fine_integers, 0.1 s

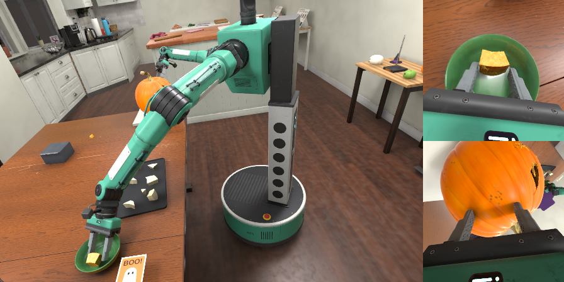R 767 -144 1003, -13 76 -64, -87 23 44, 71. L 290 958 801, -8 68 -73, 100 6 -5, 53. Base. Camera -325 1177 1489, 42 -73 -54, -90 -42 -12
76741,-14359,100288,-13734,21910,11145,7052,28979,95757,80094,-17246,-18006,-6302,5311,0,0,0

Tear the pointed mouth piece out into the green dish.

76619,-13936,100087,-13814,21863,11247,7000,29103,94908,81764,-17254,-18006,-6282,6210,-1,-4,-3
